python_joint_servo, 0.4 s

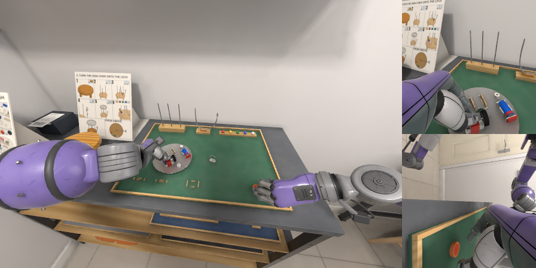R joints 69 88 -63 129 126 -29 -125, 402 -189 41, 67 30 -68, -41 91 0, 21, tips 15 22 124, 15 72 125, 6 43 74, -10 40 66. L joints 100 56 -86 131 27 -77 125, 511 130 55, 29 -42 -86, -84 -55 -1, 0, tips 19 -40 123, 18 -51 124, 7 -45 63, -10 -44 56. Torso joints 386. Base. Head 0 39. Camera 184 0 427, 78 0 -63, 0 -100 0
right.servo_j([1.205, 1.537, -1.104, 2.248, 2.194, -0.504, -2.176])
right.gripper.move(0.021)
right.move_thumb(0.015, 0.022, 0.124)
right.move_index(0.015, 0.072, 0.125)
right.move_middle(0.006, 0.043, 0.074)
right.move_ring(-0.010, 0.040, 0.066)
left.servo_j([1.741, 0.981, -1.501, 2.290, 0.476, -1.345, 2.180])
left.gripper.move(0.000)
left.move_thumb(0.019, -0.040, 0.123)
left.move_index(0.018, -0.051, 0.124)
left.move_middle(0.007, -0.045, 0.063)
left.move_ring(-0.010, -0.044, 0.056)
torso.move(0.386)
base.move(0.000, 0.000, 0.000)
head.move(-0.001, 0.681)

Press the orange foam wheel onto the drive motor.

right.servo_j([1.193, 1.497, -1.113, 2.216, 2.165, -0.498, -2.172])
right.move_middle(0.007, 0.044, 0.074)
left.servo_j([1.729, 0.971, -1.513, 2.272, 0.467, -1.341, 2.181])
left.move_thumb(0.016, -0.047, 0.121)
left.move_index(0.017, -0.047, 0.122)
head.move(0.001, 0.681)
